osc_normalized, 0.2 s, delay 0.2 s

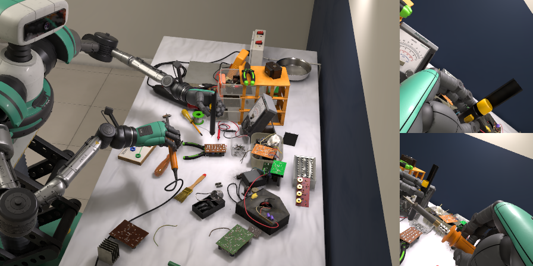R 538 -19 158, 45 43 -78, 78 23 58, 13, tips 18 35 124, 21 64 126, 4 62 126, -12 61 121, -28 57 109. L 648 164 159, 37 -93 -9, -93 -36 -4, 16, tips 15 -30 125, 24 -60 125, 6 -60 125, -10 -41 63, -21 -40 57. Base. Camera 787 -1329 1181, -10 80 -59, 99 15 4

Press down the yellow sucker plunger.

[0.009, -0.026, -0.090, -0.052, 0.154, -0.131, 1.00, 0.000, 0.000, 0.000, 0.000, 0.000, 0.000, 0.000, 0.000, 0.000, 0.000, 0.000, 0.000, 0.000, 0.000, 0.000, 0.000, 0.003, 0.000, 0.000, 0.000, 0.000, 0.99, 0.000, 0.000, 0.000, 0.000, 0.000, 0.000, 0.000, 0.000, 0.000, 0.000, 0.000, 0.000, 0.000, 0.000, 0.000, 0.000, 0.000, 0.000]
